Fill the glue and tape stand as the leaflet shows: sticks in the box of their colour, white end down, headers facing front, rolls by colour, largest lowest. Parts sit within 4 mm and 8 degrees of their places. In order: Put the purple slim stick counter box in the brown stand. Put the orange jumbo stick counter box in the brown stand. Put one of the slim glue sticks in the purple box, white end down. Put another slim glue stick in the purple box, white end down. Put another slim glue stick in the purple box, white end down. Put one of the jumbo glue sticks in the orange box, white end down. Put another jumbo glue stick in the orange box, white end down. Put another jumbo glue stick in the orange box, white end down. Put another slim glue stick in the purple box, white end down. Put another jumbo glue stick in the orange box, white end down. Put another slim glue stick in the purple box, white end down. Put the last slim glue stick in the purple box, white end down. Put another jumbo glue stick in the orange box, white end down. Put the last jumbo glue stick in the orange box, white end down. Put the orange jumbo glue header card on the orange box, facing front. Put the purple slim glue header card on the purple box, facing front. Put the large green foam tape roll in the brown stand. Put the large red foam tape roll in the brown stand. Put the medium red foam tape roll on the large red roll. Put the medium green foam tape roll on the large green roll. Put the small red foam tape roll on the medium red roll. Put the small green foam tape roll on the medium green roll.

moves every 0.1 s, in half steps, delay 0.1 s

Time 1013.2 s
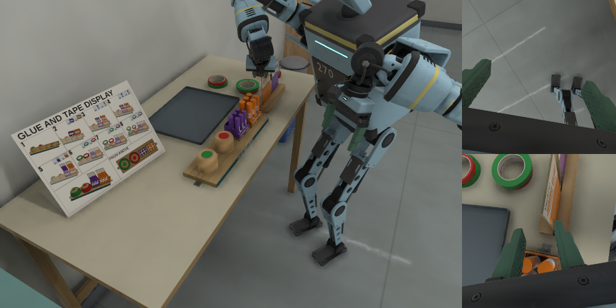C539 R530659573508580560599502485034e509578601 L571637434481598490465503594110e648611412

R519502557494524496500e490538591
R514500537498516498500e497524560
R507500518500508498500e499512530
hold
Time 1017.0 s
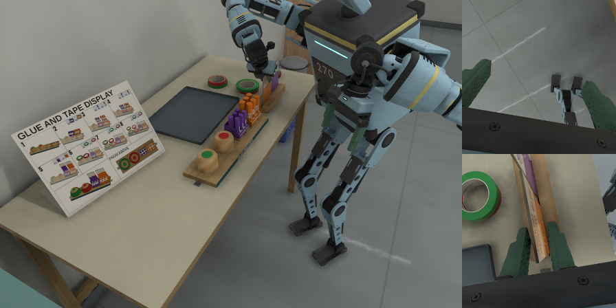C539 R537671583527582550589499455022e503593622 L571637434481598490465503593110e648611412

R500500500500500500497
hold
R500500500500500500497
hold
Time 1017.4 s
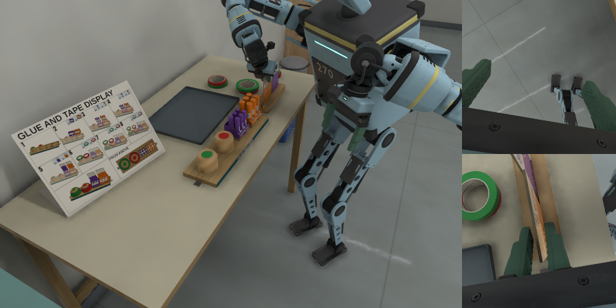C539 R537671583527582550589499455016e503593622 L571637434481598490465503593110e648611412

R500500500500500500497
hold
R500500500500500500497
hold
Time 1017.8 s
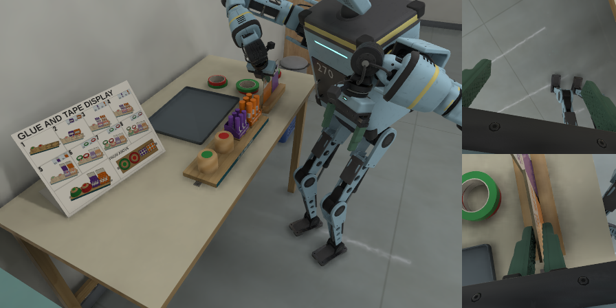C539 R537671583527582550589499455010e503593622 L571637434481598490465503593110e648611412

R500500500500500500497
hold
hold
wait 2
R500482500500500500507
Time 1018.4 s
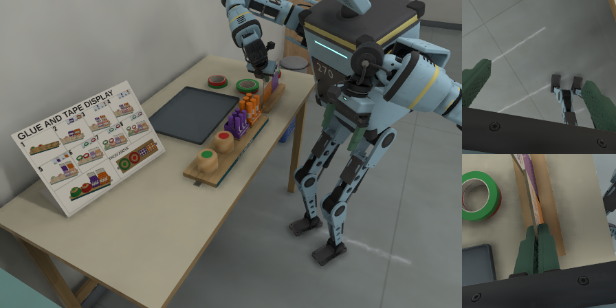C539 R537671583527582550589499455002e503593622 L571637434481598490465503593110e648611412

R500460500
R498444500
R498432500
R492418496
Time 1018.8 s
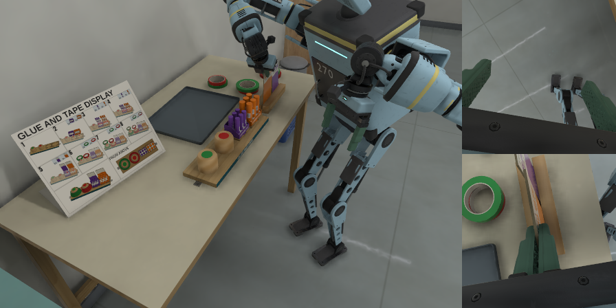C539 R537663583527582550589499455002e505590624 L571637434481598490465503593110e648611412

R484412491500502500500e523460517
R465418480498502502500e520462503
R446430466e511470487
R432452455498500502500
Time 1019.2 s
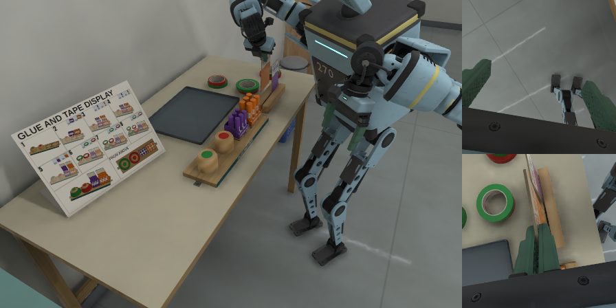C539 R533645581526583549589499454002e510582628 L571637434481598490465503593110e648611412

R422474450496502504500
R415494448496502504500
R415508448496500504500e486508449
R418526450496500504500e483516447
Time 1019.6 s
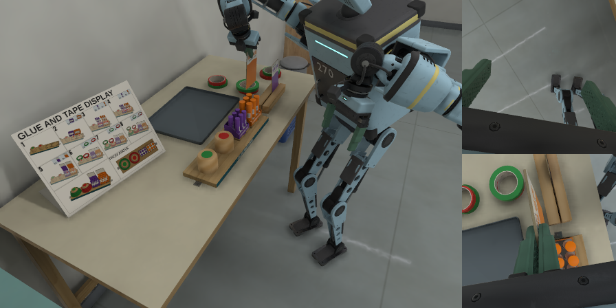C539 R516637571526585546588499453002e508581620 L571637434482598490465503593110e648611412

R430542451494502506500e484522455
R470552459
R510550467
R529538477498500502500
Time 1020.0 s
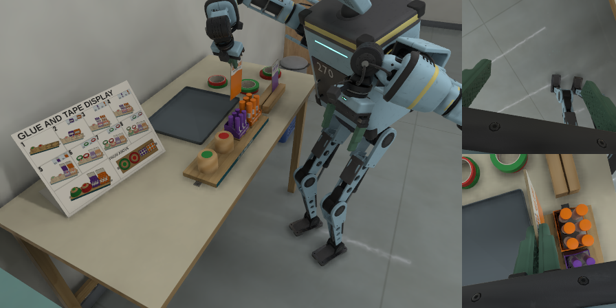C539 R503645561524587543588500452002e505585610 L571638434482598490465503593110e648611412

R527522485
R516510491
hold
R500500500
